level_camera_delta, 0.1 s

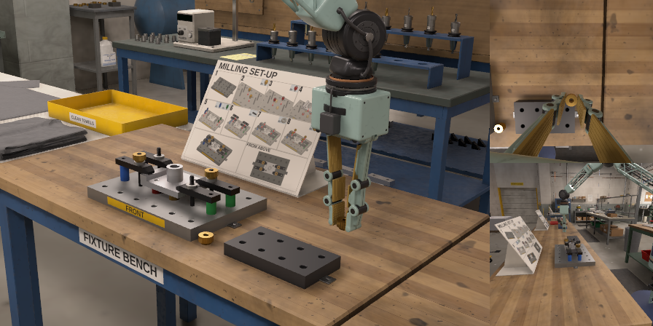R 194 486 1149, 2 100 0, 63 -1 -77, 29. Camera 1436, 0 32 95, 100 -1 0

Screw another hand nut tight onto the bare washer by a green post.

R470488521500481502471
